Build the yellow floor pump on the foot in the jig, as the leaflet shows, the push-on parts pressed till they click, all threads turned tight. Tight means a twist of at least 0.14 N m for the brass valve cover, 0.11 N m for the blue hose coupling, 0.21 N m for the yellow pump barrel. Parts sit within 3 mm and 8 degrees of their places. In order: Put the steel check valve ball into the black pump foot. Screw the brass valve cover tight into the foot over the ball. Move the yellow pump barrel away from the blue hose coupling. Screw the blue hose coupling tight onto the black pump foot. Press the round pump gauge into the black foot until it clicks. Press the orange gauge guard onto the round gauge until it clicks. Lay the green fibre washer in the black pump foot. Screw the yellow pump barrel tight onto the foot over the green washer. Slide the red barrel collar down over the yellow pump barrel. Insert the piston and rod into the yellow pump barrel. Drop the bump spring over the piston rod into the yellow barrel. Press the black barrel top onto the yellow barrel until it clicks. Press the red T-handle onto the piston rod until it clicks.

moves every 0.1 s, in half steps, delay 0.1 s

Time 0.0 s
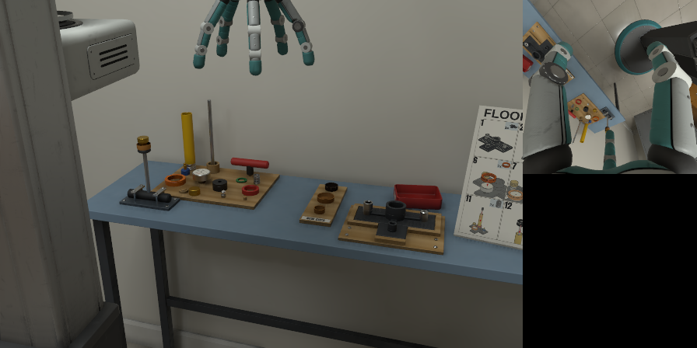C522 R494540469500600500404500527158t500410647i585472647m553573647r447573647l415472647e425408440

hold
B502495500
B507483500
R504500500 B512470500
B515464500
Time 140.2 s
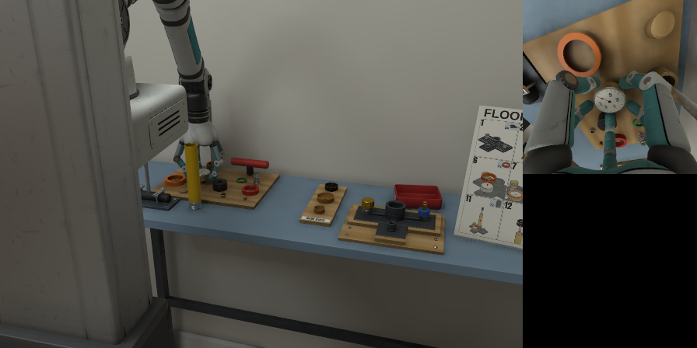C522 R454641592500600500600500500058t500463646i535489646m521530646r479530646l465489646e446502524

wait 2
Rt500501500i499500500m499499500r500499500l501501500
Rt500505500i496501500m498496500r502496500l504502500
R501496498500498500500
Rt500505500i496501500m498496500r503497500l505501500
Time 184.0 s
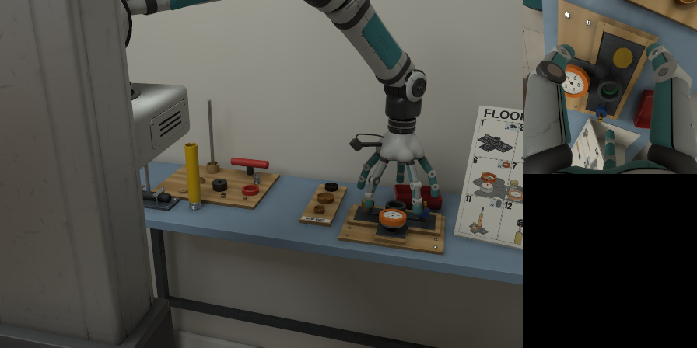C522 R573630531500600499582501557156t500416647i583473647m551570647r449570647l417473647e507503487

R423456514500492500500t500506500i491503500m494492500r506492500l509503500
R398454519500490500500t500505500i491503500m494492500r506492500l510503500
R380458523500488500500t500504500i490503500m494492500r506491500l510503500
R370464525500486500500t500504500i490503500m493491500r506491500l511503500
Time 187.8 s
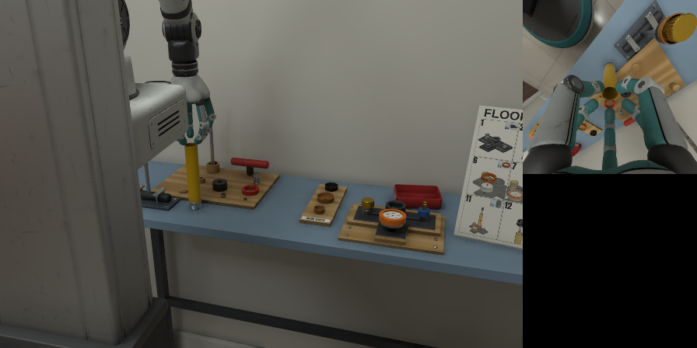C522 R453603558500600500547500588040t500472647i526492646m516523646r484522647l473492646e444457499

R503544499
R501550498
R501548498
R502538496
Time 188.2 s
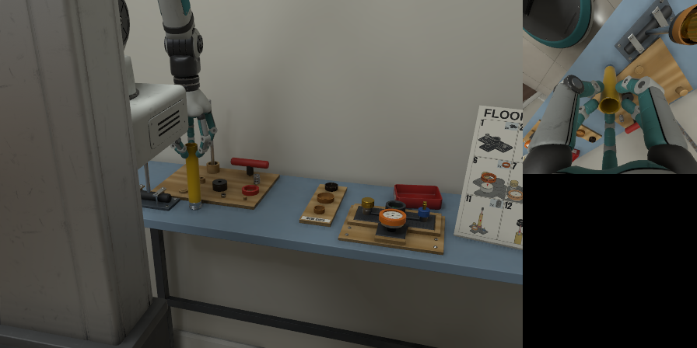C522 R454613558500600500547500588040t500472647i526492646m516523646r484522647l473492646e445463505

R501524498
R501510498
hold
R502500496
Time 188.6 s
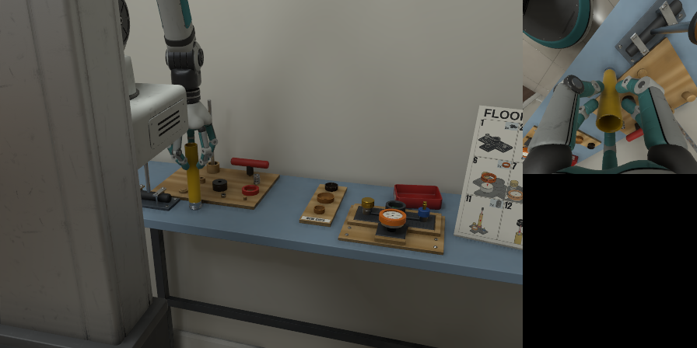C522 R453619558500600500547500588040t500472647i526492646m516523646r484522647l473492646e446467508

hold
hold
hold
Rt500504500i497501500m498498500r502497500l503501500
R501496498500498500500t500505500i496501500m497496500r503496500l504501500
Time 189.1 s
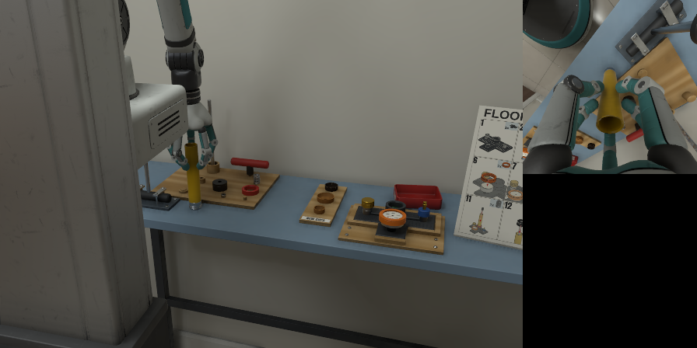C522 R454619558500600500547500588040t500472647i526492646m516523646r484522647l473492646e446467508

Rt500505500i495501500r503496500l505501500
R501498498500498500500t500505500i495501500m497496500r503496500l505501500
R501500498500498500500t500505500i495501500m497496500r503496500l505501500
R501496498t500501500i498501500m500499500r503495500l505502500
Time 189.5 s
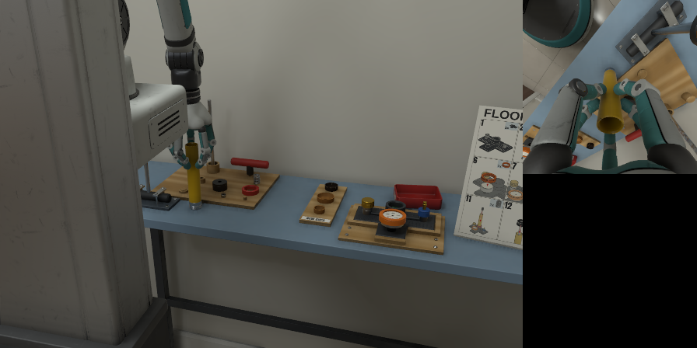C522 R454619558500600500546500589029t500478647i522493647m513519647r487518647l479493647e446467508

R502486496500498500500t500504498i496502498m498496498r503496498l504501498
R506474497t500509495i488504494m493490494r507490493l511504494
R519452494502490501500t500513493i482506490m489485490r511485489l516505490
R539436491500480500500t500510495i486505492m491488493r508488492l513504493
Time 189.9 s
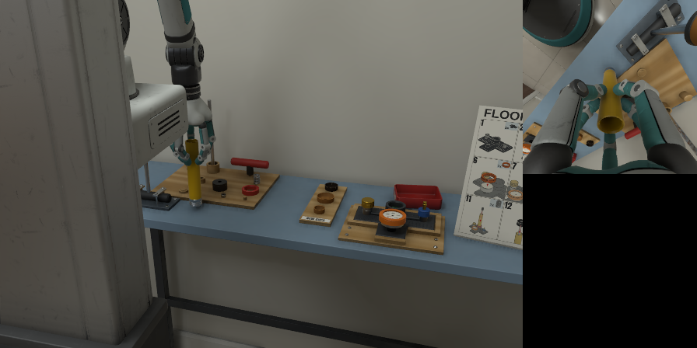C522 R454615558500600500545500590027t500479647i521493647m513518646r488517647l480494646e446466507

R572436483500466500500t500511494i484505491m491487492r509487491l514504492
R600448477499452502500t500513493i483506490m490486491r510486490l516504491
R617464475500438500500t500514493i481507489m489484490r512484489l518505490
R621478475500430500500
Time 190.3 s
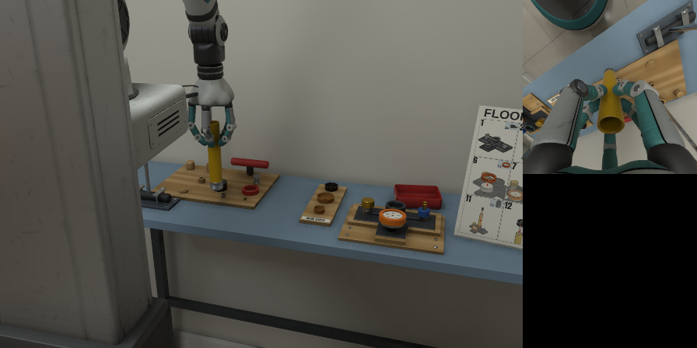C522 R471603554499600500517500599026t500480646i520493646m512518646r488516646l481494646e452458498

R620488472498424499500r511484489l518504490
R618492471499422497500
R618492473501420498500
R614492476500420500500
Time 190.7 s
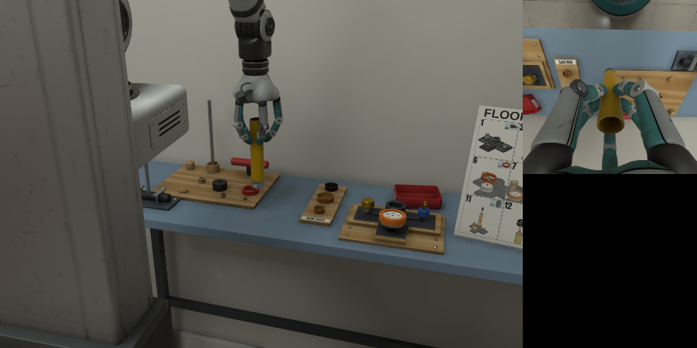C522 R497601548500600500462500592026t500479646i520493646m512517646r488516646l481494646e464458493

R612494475500420500500
R612494475501418498500
R615494474501418498500
R618492473501418498500
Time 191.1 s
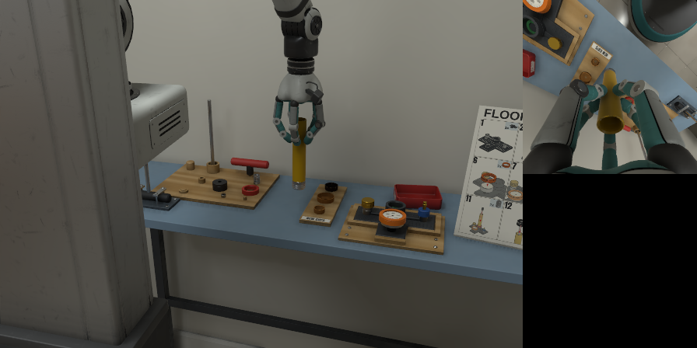C522 R521600543499600500416499554025t500479646i520493646m512517646r488516646l481494646e476462490

R622492473501420498500
R622492473499424497500
R622496473499430497500
R620498472501438498500
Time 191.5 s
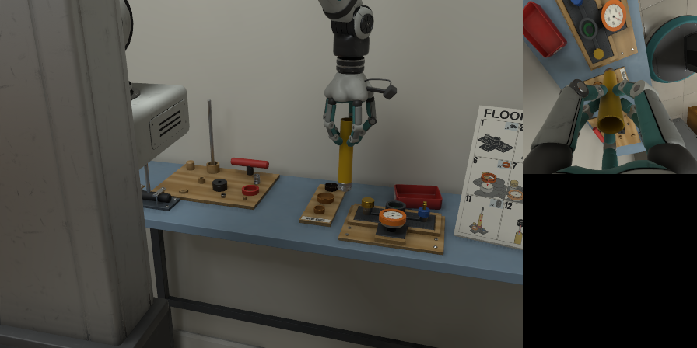C522 R548599537500600500400500500025t500479646i520493646m512517646r488516646l481494646e488469486

R610504474500452500500
R595512477500468500500
R566518485501482498500m490484490r512485490l518504490
R536520492
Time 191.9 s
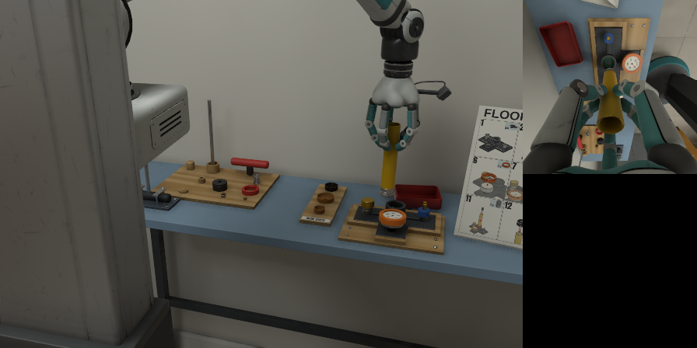C522 R570601532499600500405499469025t500479646i520493646m512517646r488516646l481494646e499481484

R513514496
hold
hold
hold
hold
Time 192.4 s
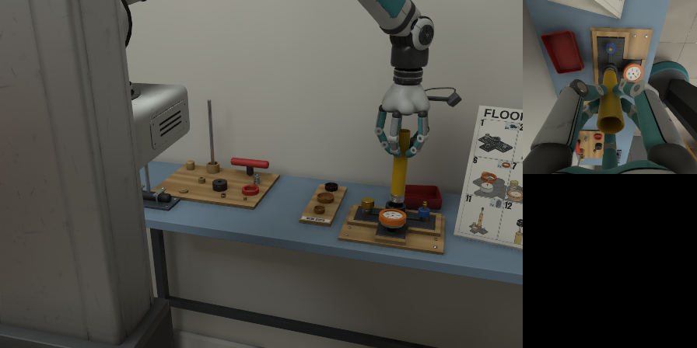C522 R574604531500600500405500468025t500479646i520493646m512517646r488516646l481494646e502486484

hold
hold
hold
hold
Rm491483490r511485490l518503490
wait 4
R496496500
hold
R496496500
hold
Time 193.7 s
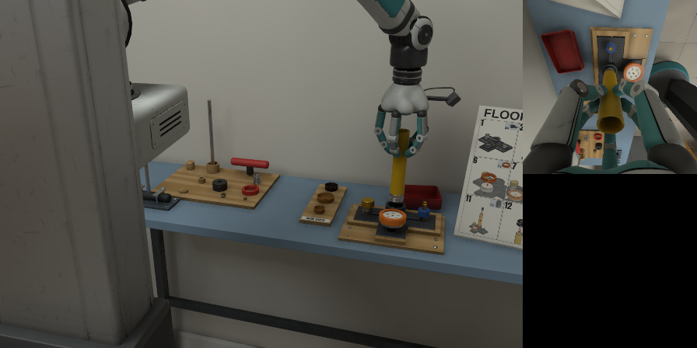C522 R573604531500600500405500468026t500479646i520493646m513517646r488516646l481494646e502485484

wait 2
R497500496
R497504496
R499508497
R499506497
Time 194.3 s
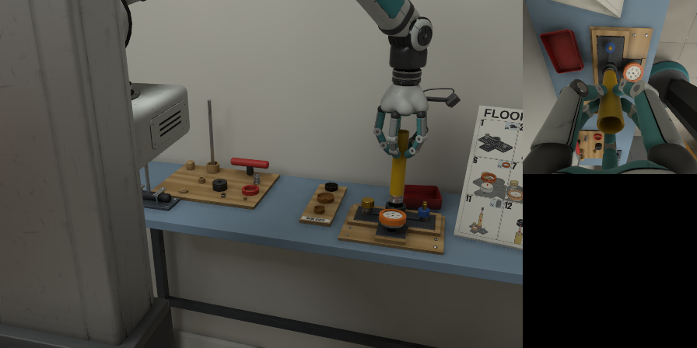C522 R573605531500600500405500468026t500479646i520493646m513517646r488516646l481494646e502486484

R499506497
R496508498
R496508498i481508488l518502490
R496506498
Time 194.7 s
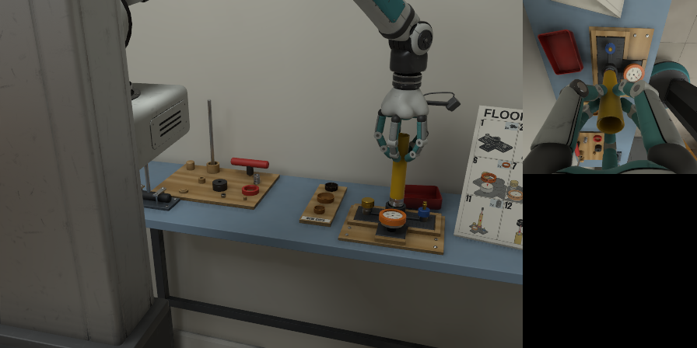C522 R573607531500600500405500468026t500479646i520493646m513517646r488516646l481494646e503487484

R498506499
R498506499
R498506499
R499506497
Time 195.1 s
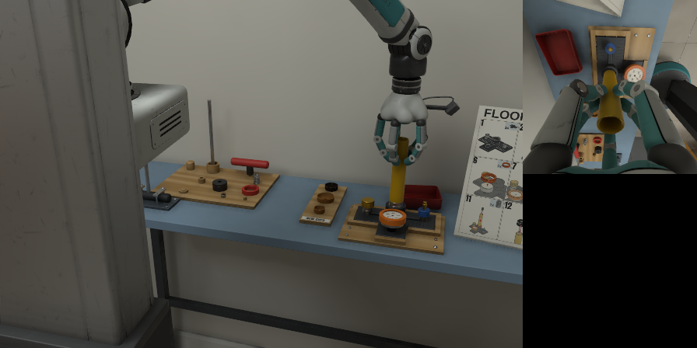C522 R573609531500600500405500468026t500479646i520493646m513517646r488516646l481493646e503488484

hold
R498496499
hold
hold
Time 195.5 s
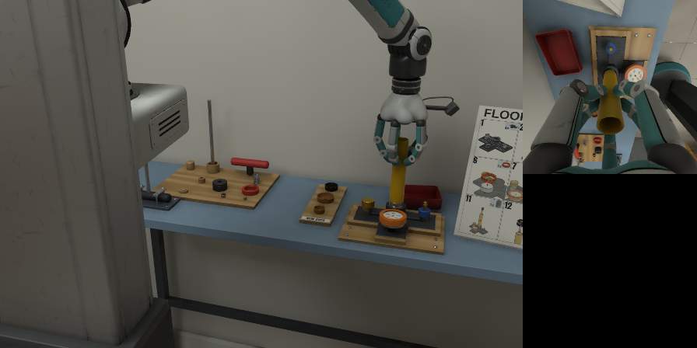C522 R573609531500600500405500468026t500479646i520493646m513517646r488516646l481493646e503488484

hold
hold
hold
R497498496500506500500
R497498496500514500500
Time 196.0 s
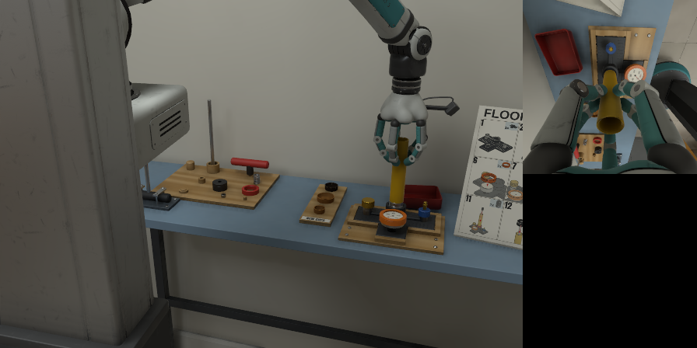C522 R573609531500600500405500468026t500479646i520493646m513517646r488516646l481493646e503488484

R497498496500528500500
R497498496500544500500
R497498496500570500500
R496498498500592500500
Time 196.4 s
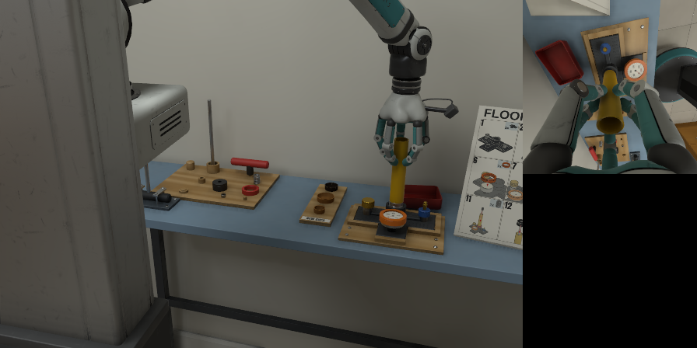C522 R573609531500600500400500494025t500479646i520493646m512517646r488516646l481493646e503488484

R495498497500602500500
R495498497500604500500
R495498497500604500500
R495498497500604500500
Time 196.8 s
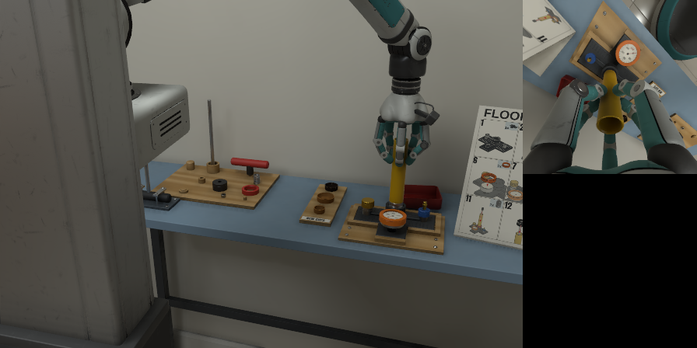C522 R573609531500600500423500564025t500479646i520493646m512517646r488516646l481493646e503488484

R494498499500606500500
R496498500499606502500
R496498500499604502500
R496498500500604500500
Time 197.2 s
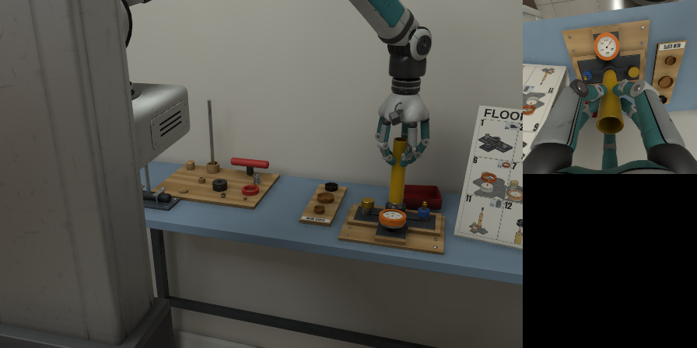C522 R573609531500600500490500600025t500479646i520493646m512517646r488516646l481493646e503488484

R495498502500604500500
R495498502500604500500
R495498502500604500500
R496498503500604500500
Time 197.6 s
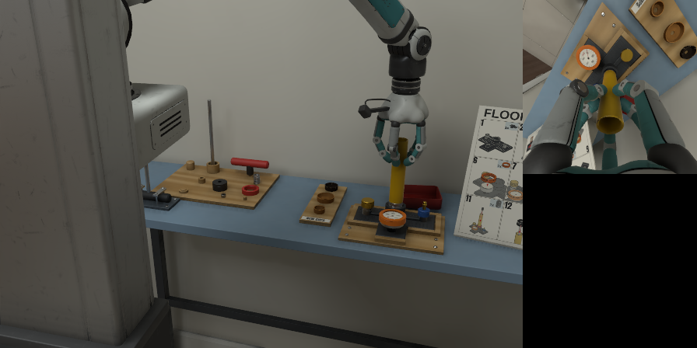C522 R573609531500600500562500578025t500479646i520493646m512517646r488516646l480493646e503488484

R496498503500604500500
R496498503500604500500
R496500503500606500500
R498500504501606498500
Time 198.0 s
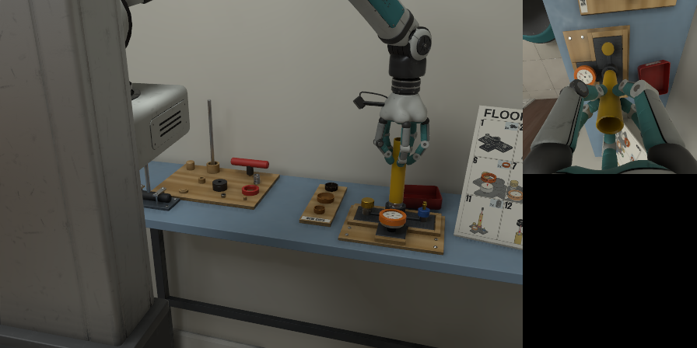C522 R573609531500600499599500512025t500479646i520493646m512517646r488516646l480493646e503489485

R498500504501604498500
R499500502502604501500
R499500502502604501500
R500500500501604498500
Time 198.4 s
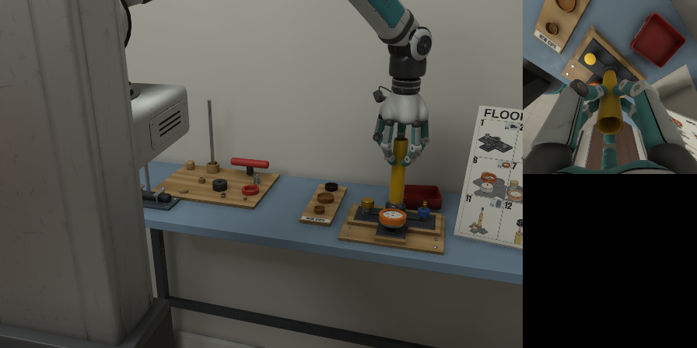C522 R573609531499600500579501439025t500479646i520493646m512517646r488516646l481493646e503489485

R500500500501604498500
R500500500501604498500
R500500500500606500500
R500500500500606500500
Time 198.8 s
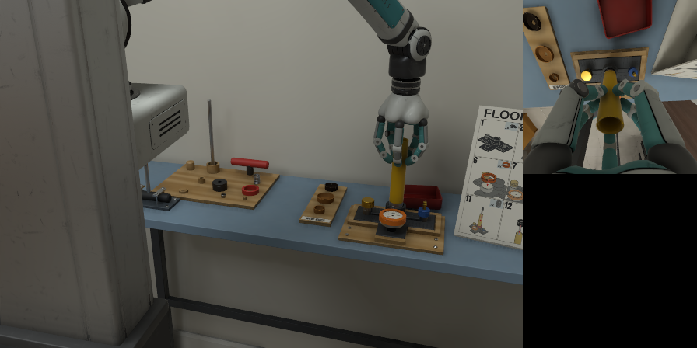C522 R573609531500600500514500401025t500479646i520493646m512517646r488516646l481493646e503489484

R501500498500604500500
R499500497501592498500
R499500497501572498500
R499500497500546500500t501515492i481507489r510485490l518504490
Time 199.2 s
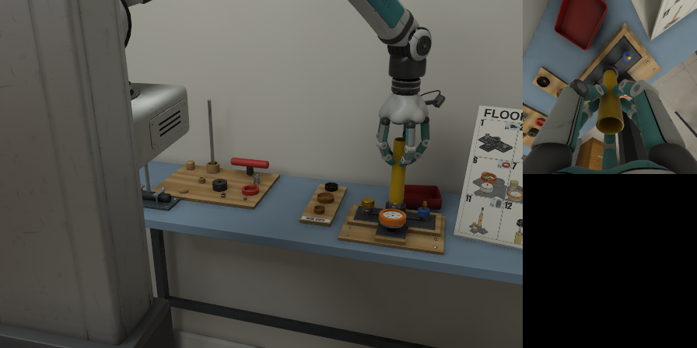C522 R573609531500600500446500416025t500479646i520493646m512517646r488516646l481493646e503489484

R499500497500520500500
hold
hold
R498498499500500500500
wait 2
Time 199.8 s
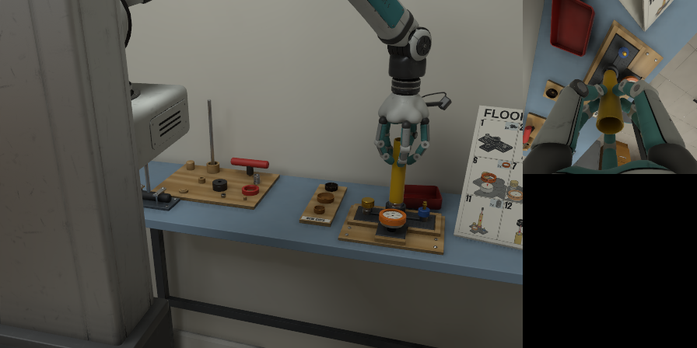C522 R573609531500600500434500425025t500479646i520493646m512517646r488516646l480494646e503489484

hold
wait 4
R499498497500494500500t500511494i486506492m493487493r508489493l514502493
R499500497500486500500t500504498i495502498m498496498r503496498l505501498
R499500497500472500500t500499500i500499500m501500500r500501500l499500500
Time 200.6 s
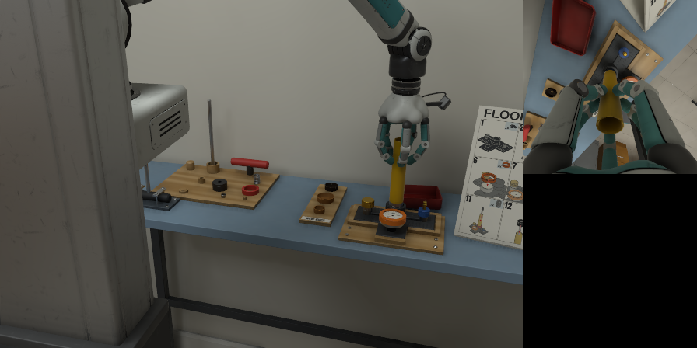C522 R573609531500600500437500423026t500479646i520493646m512517646r487516646l480493646e503489484

R499500497500456500500i501499500m501500500
R499500497500430500500t500499500m501500500r500501500
R499500497500408500500i501500500m501500500l500500499
R499498497501398498500t500498500i503499500m502502500r499502500l498499500
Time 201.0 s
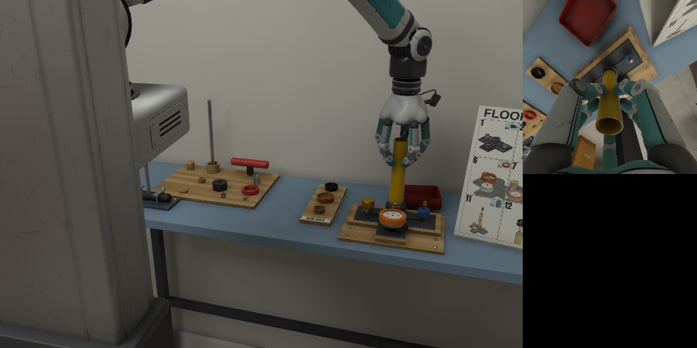C522 R573609531500600500473500404030t500477647i521493646m513518646r486518647l478493647e503489484

R498498499501396498500t500496499i504499499r499503499l497499499
R496496498500396500500t500497499i502499499l497500499
R496498498500396500500i501499500m501501500r499502500l498500500
R498498499500394500500i501500501m501501500
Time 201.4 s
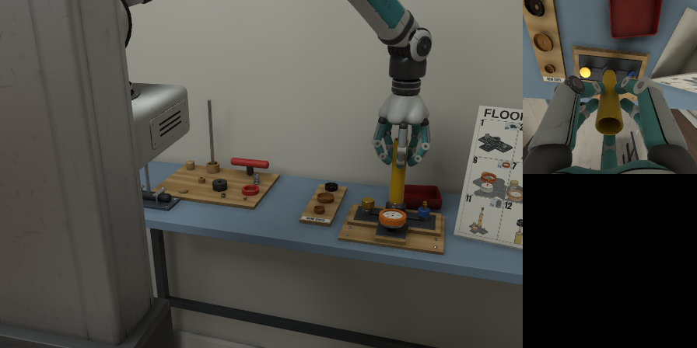C522 R573609531500600500547500412035t500474646i524492646m515520647r485521646l475492646e503489484

R498498499500394500500t500500501
R498496499500396500500m500501500
R496496498500396500500m500501500
R496496498500396500500
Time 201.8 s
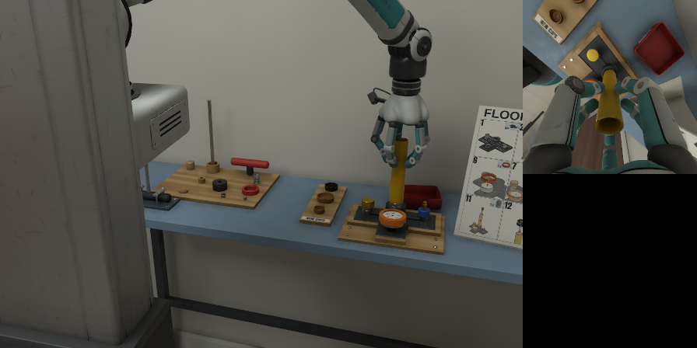C522 R573609531500600500596500471037t500473647i525492647m516521647r485521647l475492646e503489484

R498498499500396500500
R498498499500396500500
R498498499500396500500
R496498498500396500500
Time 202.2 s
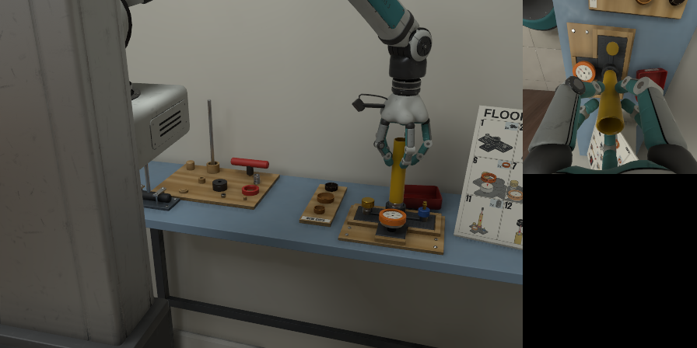C522 R573609531500600500589500546037t500474647i525492647m516522647r485521647l475492646e503489484

R496498498500396500500
R498496499500396500500
R498496499500396500500
R498498499500394500500
